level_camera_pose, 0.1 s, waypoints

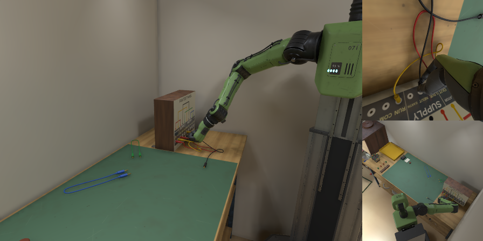R 53 426 1136, -64 34 69, -22 78 -59, 0, tips 14 36 125, 17 57 126, 7 44 66, -10 42 58. Base. Camera 478, 0 28 96, 100 -1 0
R513606534436534569478578441000t500500500i500500500m500500500r500500500 B500500500

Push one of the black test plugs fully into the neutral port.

R513607534436534569478578441000t501509497i501491497m500500499 B500500499
